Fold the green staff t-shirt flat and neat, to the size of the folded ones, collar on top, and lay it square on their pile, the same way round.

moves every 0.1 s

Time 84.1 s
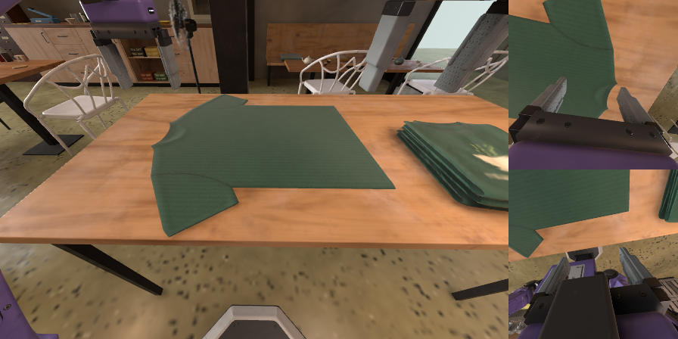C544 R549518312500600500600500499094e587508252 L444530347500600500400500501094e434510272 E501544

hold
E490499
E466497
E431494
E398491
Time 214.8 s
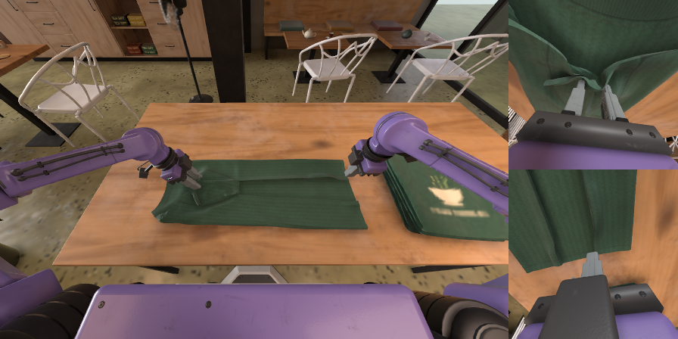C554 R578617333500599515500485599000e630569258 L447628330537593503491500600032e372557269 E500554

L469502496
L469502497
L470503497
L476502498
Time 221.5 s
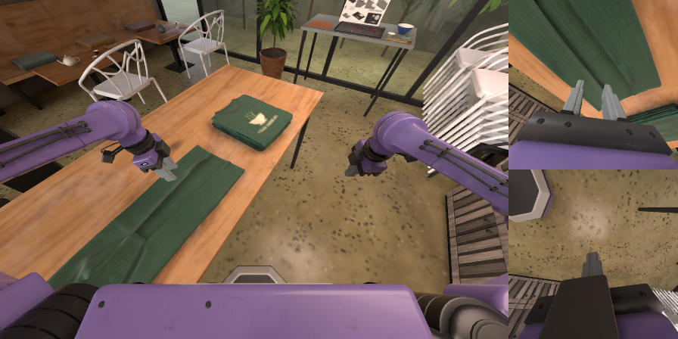C554 R578617333500599515500485599000e630570260 L433611330517598503483500598035e370555264 E500554

B484500500
hold
hold
hold
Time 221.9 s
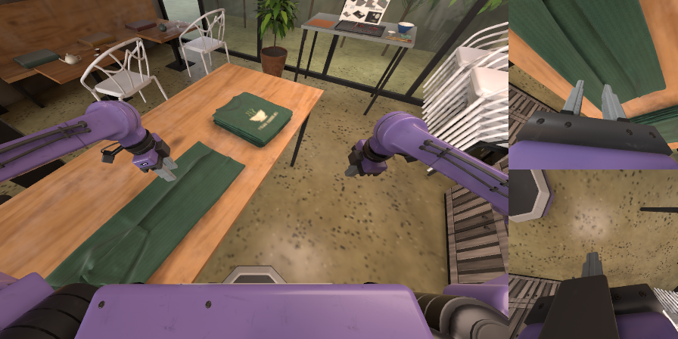C554 R578617333500599515500485599000e630569258 L433612329517598503482500598035e370555262 E500554

hold
hold
hold
hold
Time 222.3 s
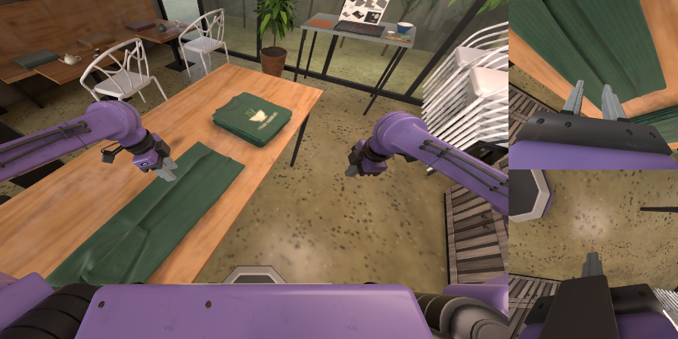C554 R578617333500599515500485599000e630569259 L433612329517598503483500598035e370555263 E500554

R491500502499501500510 L500501507500502501500
R481500503499503500508 L500501512500504501500
R472500505498504500500 L501501518500506502500
R467501507498505500503 L501502522500507502500
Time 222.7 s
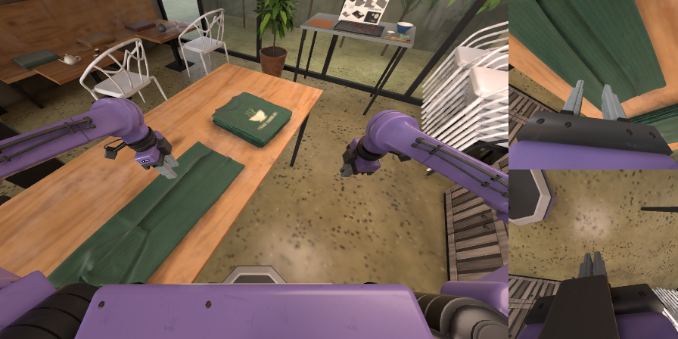C554 R573617334500599514502486599006e628569264 L433612333516599502486500599035e371553266 E500554

R463501508497506501500 L501503525500508503500
R459500508497507501507 L501503526501508503503
R456500509497507501500 L502504528501509504500
R453500509497507501506e475497540 L501505530501510504500
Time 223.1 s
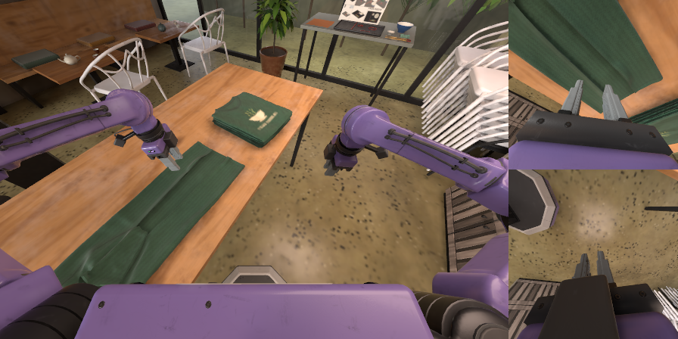C554 R560617337501599510510490599017e622567276 L433613342513599501496500600038e376549274 E500554

R450501510497508501500 L501506532501511504500
R448501512497509501506 L501507532501511504500
R447501512497509501500 L501508533501512504500
R446501513497509501507e459494538 L501509533501512505500e522504527
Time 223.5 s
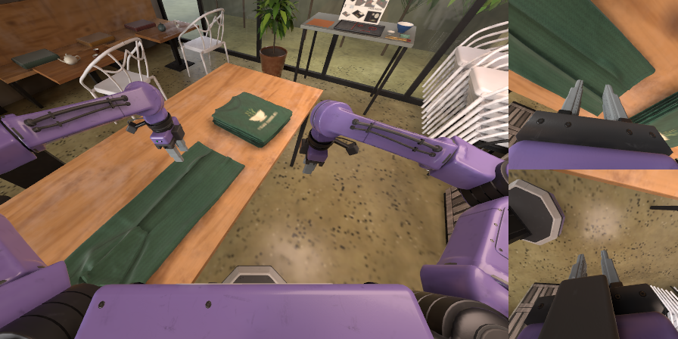C554 R542618340501600506520494598029e611565290 L433615353508600500510500600038e384548283 E500554

R446501514496509501500e456496535 L501510533501513505500e522506526
R445502515496509501504e454498533 L501510533501513505503e522508524
R447502516497509501500e452496529 L500510533501512504500
R447503516498509501500e452499525 L500511532501511503500
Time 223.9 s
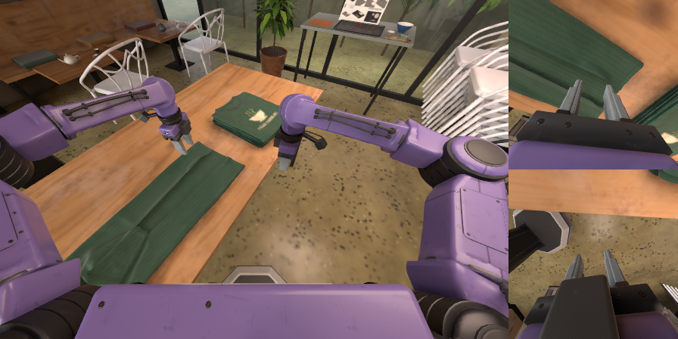C554 R523618345501600501531499595040e595563302 L434619364502600499525501597041e392550292 E500554

R449506517499508501500e452500521 L501512530501510502500
R451509517500507501500e452503518 L501513528501510501500
R453513517501507501500e454505514 L501514527501509501500
R455514517501507501500e453509512 L501514525501508500500
